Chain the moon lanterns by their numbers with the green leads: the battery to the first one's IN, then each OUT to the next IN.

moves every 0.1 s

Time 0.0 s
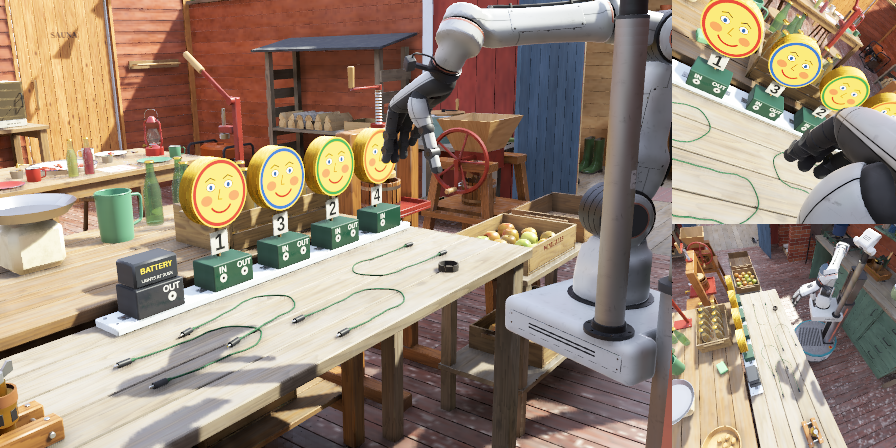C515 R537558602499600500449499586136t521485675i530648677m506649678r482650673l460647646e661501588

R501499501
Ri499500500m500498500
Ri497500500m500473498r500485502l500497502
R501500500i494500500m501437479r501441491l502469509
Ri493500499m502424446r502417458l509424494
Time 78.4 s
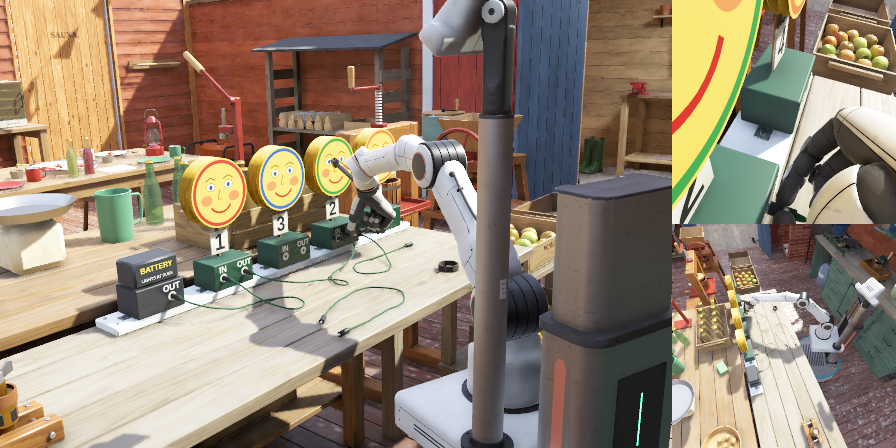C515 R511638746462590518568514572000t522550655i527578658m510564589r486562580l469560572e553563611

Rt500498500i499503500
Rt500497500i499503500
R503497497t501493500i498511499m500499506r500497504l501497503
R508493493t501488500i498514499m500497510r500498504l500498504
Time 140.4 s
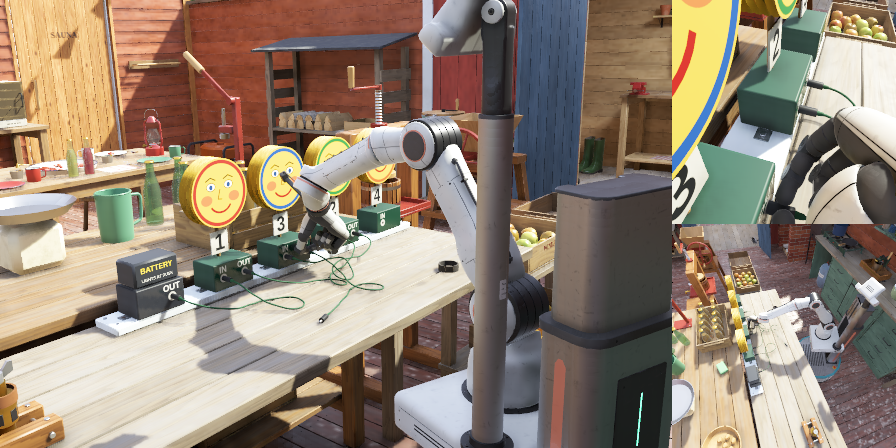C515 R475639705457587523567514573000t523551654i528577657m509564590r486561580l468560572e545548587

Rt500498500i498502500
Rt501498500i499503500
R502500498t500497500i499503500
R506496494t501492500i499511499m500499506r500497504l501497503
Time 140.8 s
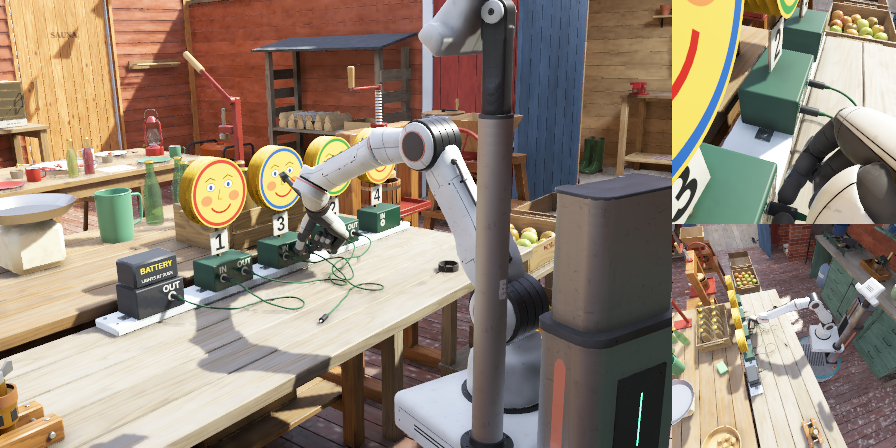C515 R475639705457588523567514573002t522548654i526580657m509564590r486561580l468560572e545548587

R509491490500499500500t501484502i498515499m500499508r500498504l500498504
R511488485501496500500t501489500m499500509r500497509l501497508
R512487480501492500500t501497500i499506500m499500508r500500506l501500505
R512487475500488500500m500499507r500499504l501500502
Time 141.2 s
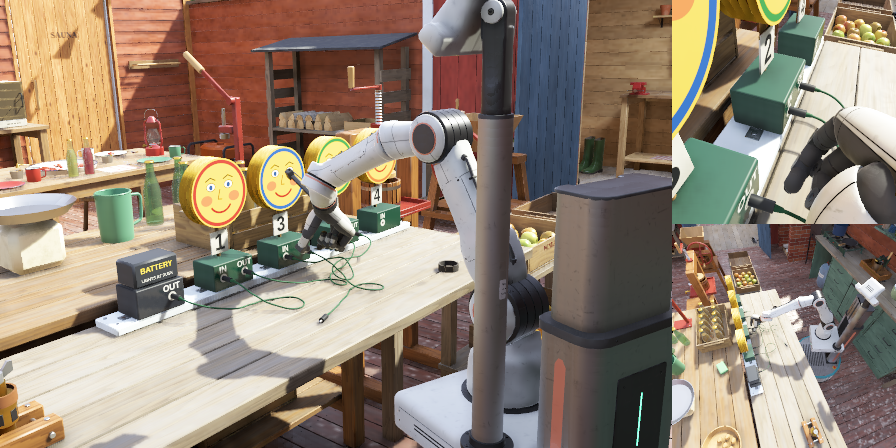C515 R479635699456587521563513577022t523535655i524595656m509563600r486558588l469556580e551543581

R510487472500485499500r500500503l501500502
R507489470500483499500r500500503
R505490469500482500500m500500501r500500503l500500502
R504492469501481500500r500500503l500500502
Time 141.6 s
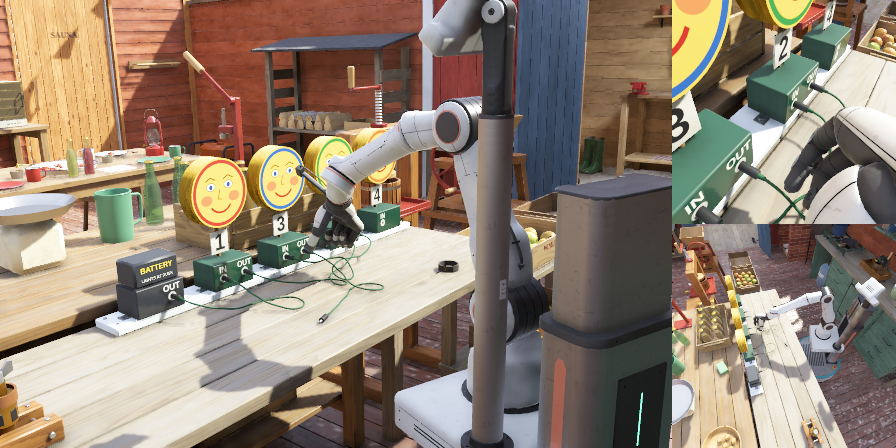C515 R482631686453588511543511590020t524537655i524595656m509561605r486558592l469556582e561537570

R503493469501481500500r500499502
R502494470500481500500l501500502
R502495472500482500500l501499501
R502496472501481500500
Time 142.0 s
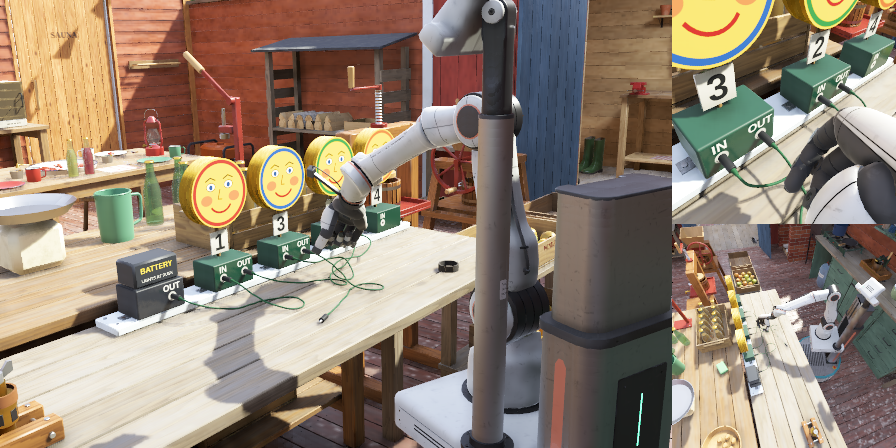C515 R484629672452588500516509598020t524537655i524595656m509561605r486557594l470556584e569534561

R502497472501481500500
R501497473500482501500
R501498473500482501500
R501499473500481501500
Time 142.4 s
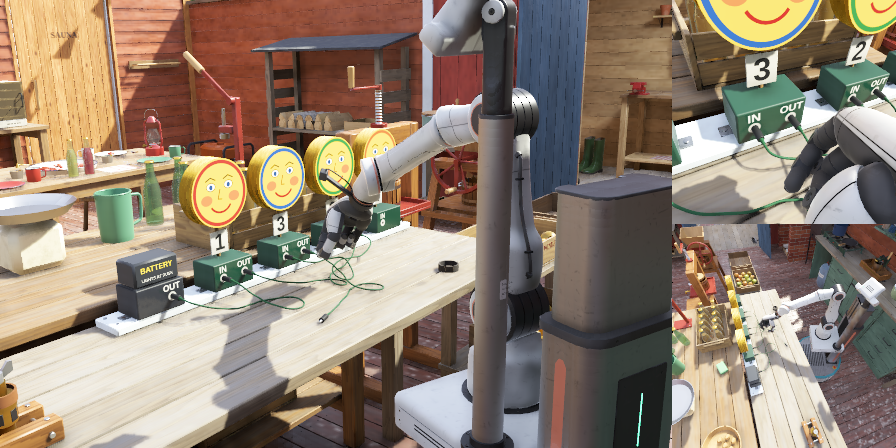C515 R485628660454588489490507599020t524537655i524595656m509561605r486557594l470555584e574533554

R500499472500480501500
R500499473500481501500
R500499473500481501500
R500501472500481501500
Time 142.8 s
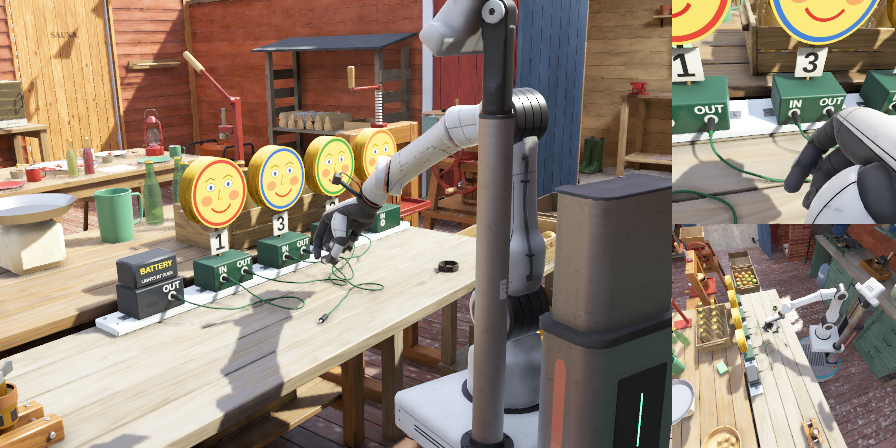C515 R486628648459589479462505593020t524537655i524595656m509561605r486557594l470555584e577533550

R500502472500481502500
R500502472500481502500
R501503471500480502500
R500505471500480501500
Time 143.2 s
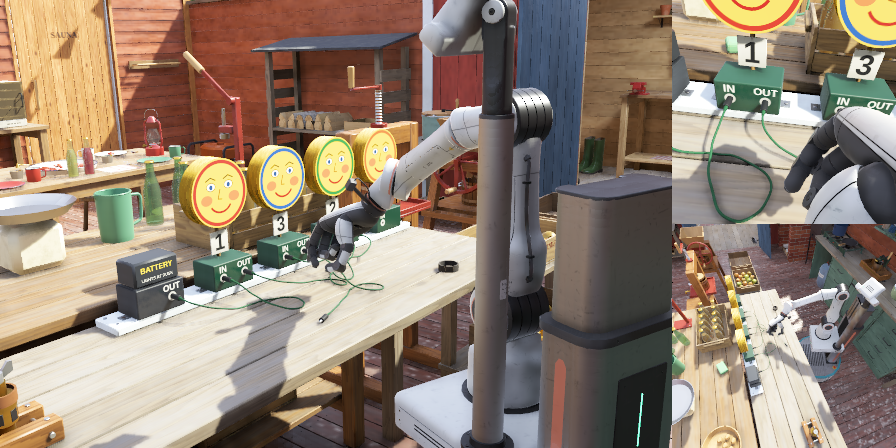C515 R486630635465589470438503579020t524537655i524595656m509561605r486557594l470555584e578533549

R500507471499481501500
R500509470499481502500
R501510470499481502500
R500512471499482501500
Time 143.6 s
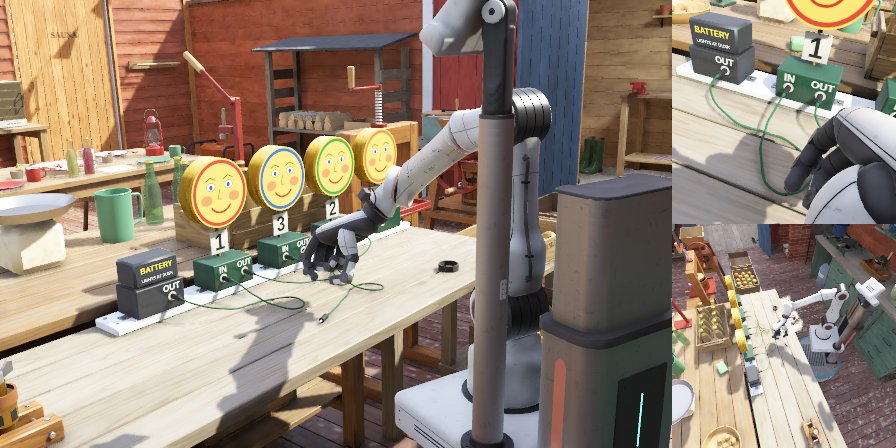C515 R488634622474589462419501558020t524537655i524595656m509561605r486557594l470555584e577533550

R500514474499483501500
R500517478499485502500
R500519483499488501500
R500518489499492501500
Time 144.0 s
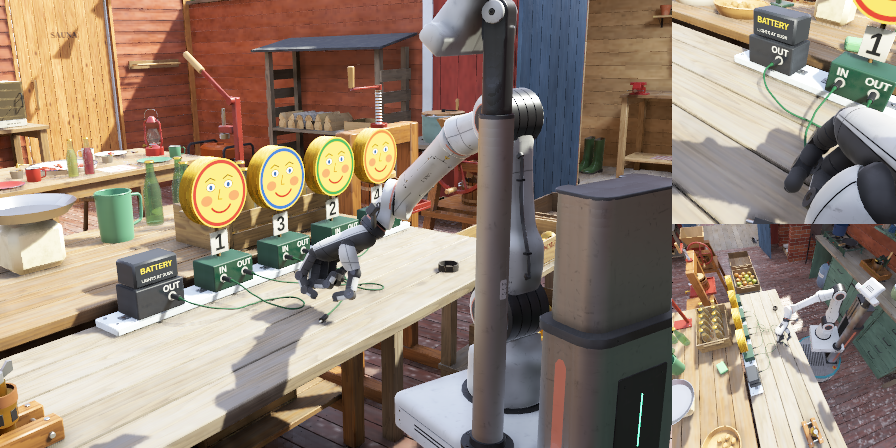C515 R488641613482589458408500540020t524537655i524595656m509561605r486557594l470555584e575533554

R501517494499495501500
R501511497499497500500
hold
hold
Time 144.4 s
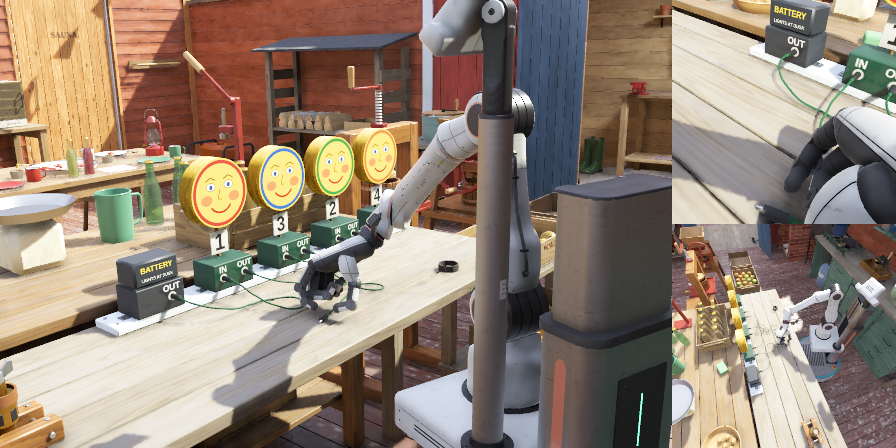C515 R488646611484588456406500535020t524537655i524595656m509561605r486557594l470555584e572534558

hold
R499504500500501500500t500502500i500498500
R498508500500502500500t501505500i501495500
R498510499
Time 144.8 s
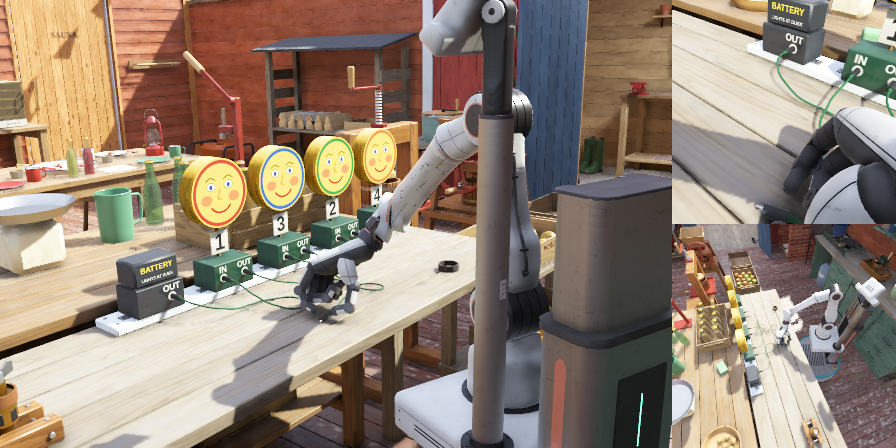C515 R488649611483588456407501536015t524540655i525592656m509561605r486557594l470555584e572534559

R500509500i500495500
R500507500t500502500i500495500
R501505500i501495500
Rt500503500i501495500
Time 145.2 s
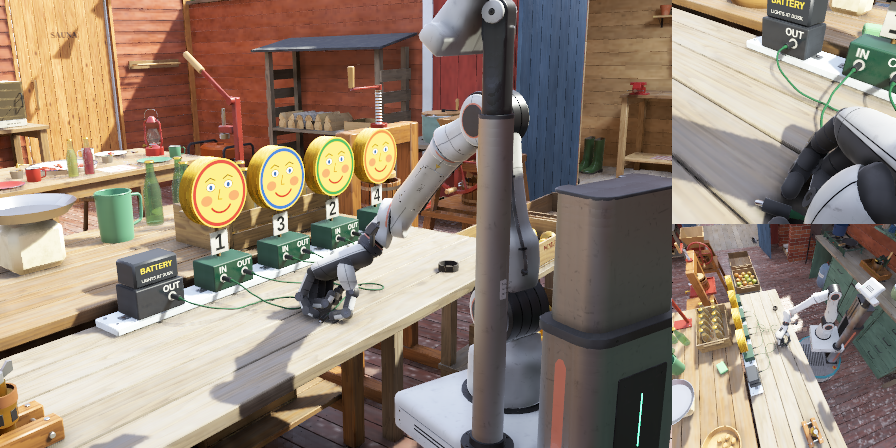C515 R487651611483588456407500536009t525543655i526586656m509561605r486557594l470555584e571534561

Rt499503500i500495500
Rt499504500i500495500
Rt499504500i500495500
Rt500504500i501495500
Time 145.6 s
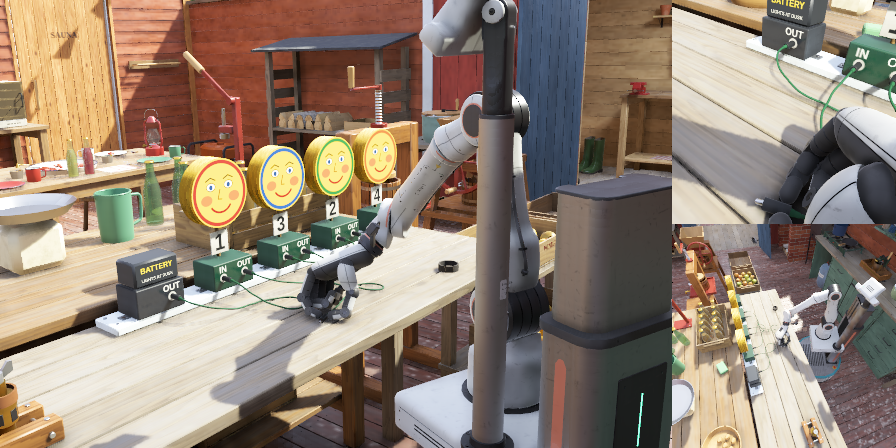C515 R487651611483588456407500536002t525548655i526581657m509561605r486557594l470555584e571534561

Rt500504500i501495500
Rt499504500i500495500
Rt500501499i500499499
Rt500504498i501496497m500500497r500501497l500501498
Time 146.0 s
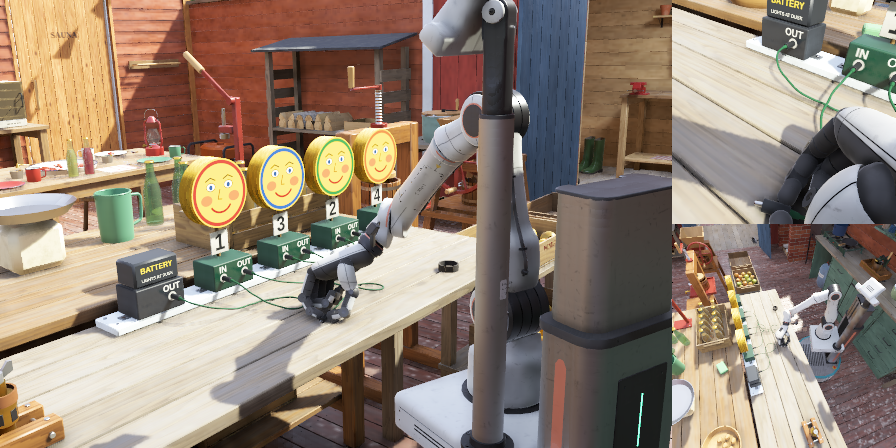C515 R487651611483588456407500536000t525549654i526578657m509561605r486557594l470555584e571534561

Rt501508496i502492495m500499495r500500496l501500496
Rm500500495r500500496l501501496
Rt500509497i501491496m500500495r500500496l501501496
R500499500m500500495r500500496l501501497
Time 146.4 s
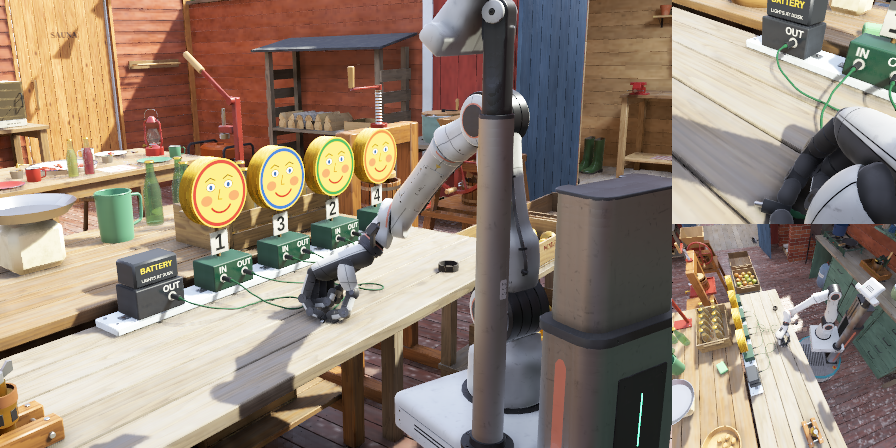C515 R488652611483588456407500536000t525550654i527577656m509561599r486557589l470557580e571534561

R501494501t500508497i501493497m500500496r500501496l500501497
R502487503t500507497i501494497m500500496r500501496l500501497
R504481508500503501500t501504499i501497499m500500496r499501496l500501497
R507477514500506501500m500500496r499501496l500501497
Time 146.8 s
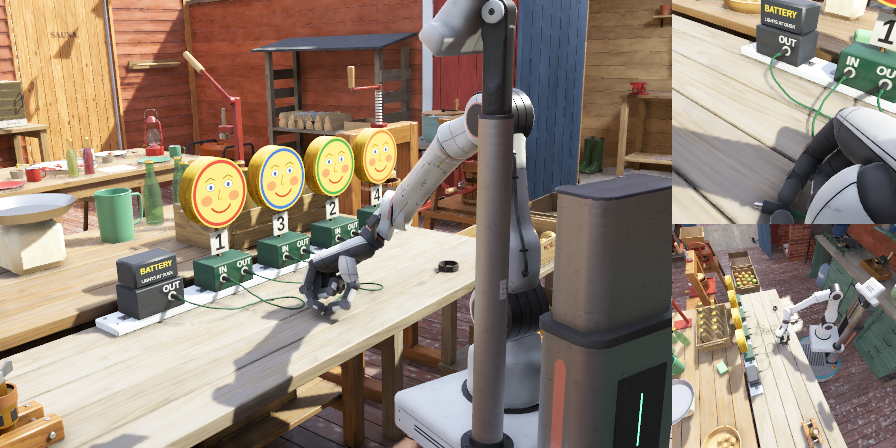C515 R488646613481588457408500539000t524550655i526577657m509561593r486558583l470558575e572534558

R512476523500509500500m500501497l500501497
R515477531500511500500t501505498i501496497m500502498r500502498l500501498
R519480538500513500500i501495497m500502498r500502498
R521482543500515499500t501507497i501494496
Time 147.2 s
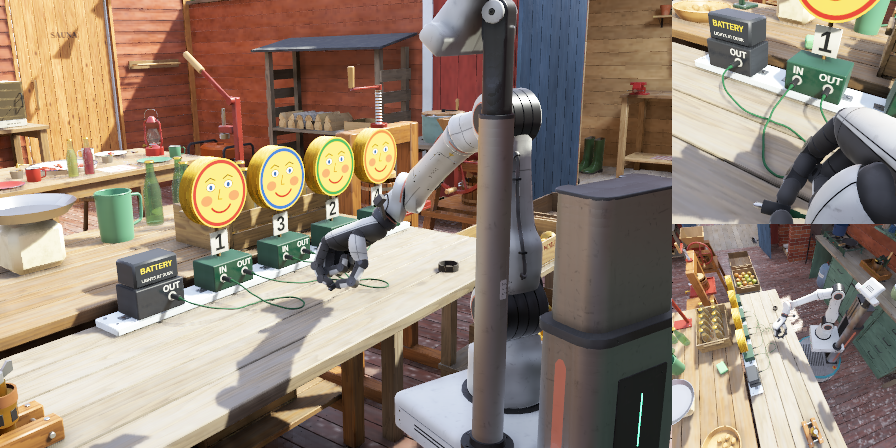C515 R493637625475588460415500552000t525550655i527577657m509563590r486560580l469559573e575533555

R523484547500517499500i501493496r499502499
R523487547501517499500t501509496i501492496
R523490547501517500500i501491496
R523492547501518500500
